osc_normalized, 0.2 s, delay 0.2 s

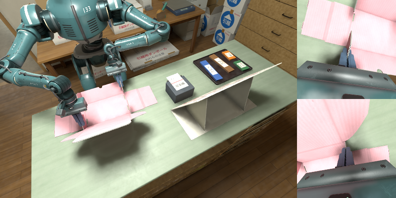R 589 -117 82, 34 -1 -94, 0 -100 1, 2. L 390 114 52, 47 1 -88, 3 -100 1, 2. Base. Camera 1021 106 695, -58 16 -80, 33 94 -6

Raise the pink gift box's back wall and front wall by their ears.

[-0.066, -0.001, 0.003, 0.004, -0.224, 0.001, 1.00, 0.069, 0.002, 0.011, -0.017, 0.317, -0.002, 1.00, 0.000, 0.000, 0.000]
